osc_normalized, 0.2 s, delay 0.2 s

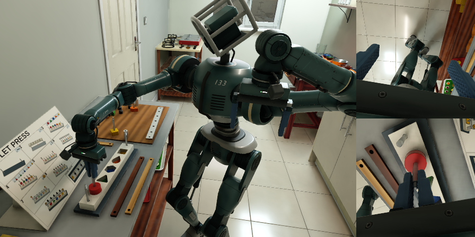R 611 -105 128, 0 1 -100, 44 -90 -1, 9. L 336 351 424, 0 0 -100, 50 -86 0, 110. Base. Camera 874 621 740, -61 -64 -47, -74 68 3

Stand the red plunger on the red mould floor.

[-0.001, 0.000, -0.031, 0.000, 0.000, 0.000, 1.00, 0.000, 0.000, 0.000, 0.000, 0.000, 0.000, -1.00, 0.000, 0.000, 0.000]
